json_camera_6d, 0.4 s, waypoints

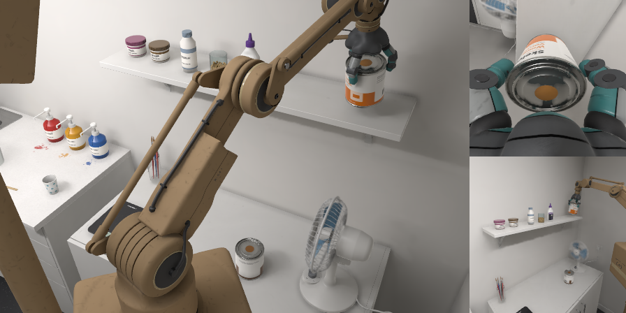R 358 -248 1165, 18 67 72, 65 -63 42, 100, tips 0 -62 119, 51 30 120, -52 30 120. Camera 1328, -2 -80 -60
{"arm": {"position": [0.358, -0.248, 1.165], "rotation": [-0.735, -0.391, 0.554, 0.653, -0.627, 0.423], "gripper": 0.100, "thumb": [0.000, -0.062, 0.119], "index": [0.051, 0.030, 0.120], "middle": [-0.052, 0.030, 0.120]}}

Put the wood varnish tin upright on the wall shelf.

{"arm": {"position": [0.359, -0.246, 1.168], "rotation": [-0.735, -0.391, 0.554, 0.653, -0.630, 0.421], "gripper": 0.085, "thumb": [0.000, -0.041, 0.117], "index": [0.024, 0.016, 0.114], "middle": [-0.026, 0.013, 0.114]}}
